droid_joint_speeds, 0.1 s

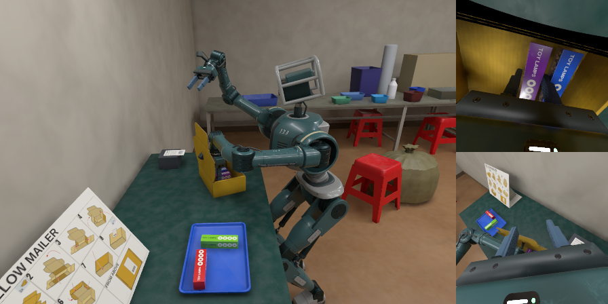R joints 120 46 -60 89 -81 87 17, 479 -171 463, 66 49 -57, 60 -80 1, 58. L joints 93 2 -92 87 -87 88 -88, 410 -77 26, 0 0 -100, 13 -99 0, 40. Torso joints 252. Base. Camera 611 1110 672, -20 -90 -39, -97 23 -4

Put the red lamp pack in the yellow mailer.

[0.01, 0.00, 0.00, 0.00, 0.00, 0.01, 0.00, 0.47, 0.40, 0.05, 0.35, -0.01, 0.38, 0.39, 0.02, 0.64, -0.002, 0.000, 0.000, 0.00]
